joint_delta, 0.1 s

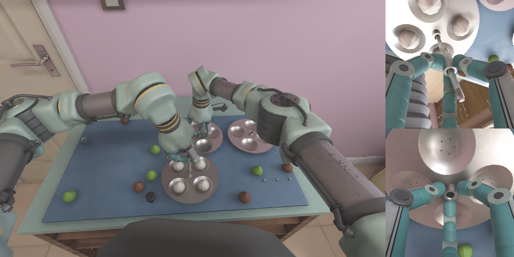R joints 82 -4 -98 40 -118 94 31, 621 12 43, 0 0 -100, -97 26 0, 18, tips 0 -15 147, 16 9 147, -15 8 147. L joints 77 31 -76 121 -132 102 42, 425 37 150, 8 -30 -95, 96 -23 15, 13, tips 0 13 147, 13 -8 146, -13 -8 147. Torso joints 363. Base. Camera 108 7 598, 69 5 -72, 7 -100 0

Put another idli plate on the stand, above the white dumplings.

R500500500500500500500482t500505500i496497500m505497500 L391552538528464395496487t500496498i495502498m506502498 B500500500
